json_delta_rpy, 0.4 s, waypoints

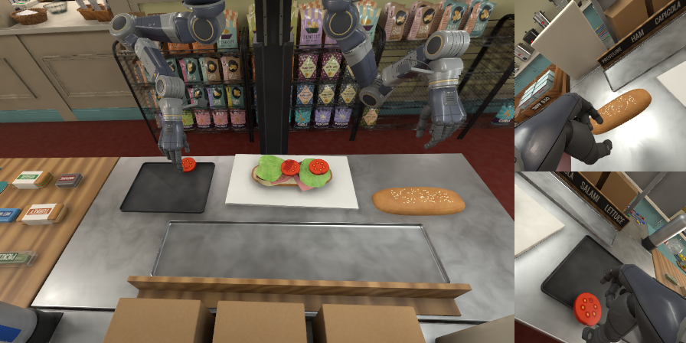R 370 -308 47, -1 -1 -100, 100 -1 -1, 56, tips 15 0 123, 18 96 124, 5 46 97, -10 40 66, -22 40 59. L 402 425 156, 0 0 -100, -100 -9 0, 18, tips 15 -24 124, 15 -69 125, 6 -43 74, -10 -40 66, -21 -39 60. Base. Camera 941 6 617, -67 -7 -74, -5 100 -5

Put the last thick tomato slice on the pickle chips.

{"right": {"position": {"x": 0.0, "y": 0.0, "z": -0.1}, "rotation": {"roll": 0.0, "pitch": 0.1, "yaw": 0.0}, "grip": 1.00, "thumb": {"thumb_x": 0.3, "thumb_y": -12.0, "thumb_z": 0.3}, "index": {"index_x": 5.3, "index_y": 9.7, "index_z": 0.5}, "middle": {"middle_x": 1.4, "middle_y": 60.3, "middle_z": 27.6}, "ring": {"ring_x": 0.0, "ring_y": 0.1, "ring_z": -0.1}, "little": {"little_x": 0.3, "little_y": 0.0, "little_z": -0.4}}, "left": {"position": {"x": 0.1, "y": 0.0, "z": -0.1}, "rotation": {"roll": -0.1, "pitch": 0.0, "yaw": 0.0}, "thumb": {"thumb_x": 0.0, "thumb_y": -0.1, "thumb_z": 0.0}, "index": {"index_x": -0.4, "index_y": -0.3, "index_z": -0.1}, "middle": {"middle_x": -0.1, "middle_y": -0.2, "middle_z": 0.3}, "ring": {"ring_x": 0.0, "ring_y": 0.1, "ring_z": -0.2}, "little": {"little_x": 0.5, "little_y": -0.2, "little_z": 0.2}}, "base": {"forward": 0.0, "left": -0.1, "turn_left": 0.0}}
